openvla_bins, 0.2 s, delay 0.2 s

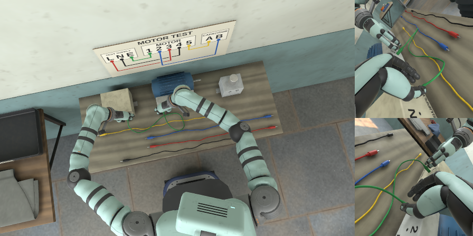R -64 -31 1436, 3 20 98, -98 20 -2, 18, tips 17 25 104, 18 54 105, 3 56 105. L -249 9 1436, 3 20 98, -98 20 -1, 18, tips 15 -25 104, 17 -54 105, 4 -56 105. Base. Camera 1485, -3 -21 -98

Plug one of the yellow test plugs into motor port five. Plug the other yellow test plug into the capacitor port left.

149 127 123 128 133 149 82 127 127 128 128 128 128 128 128 128 120 131 123 128 123 104 80 128 128 128 128 128 128 128 128 128 128 128 128
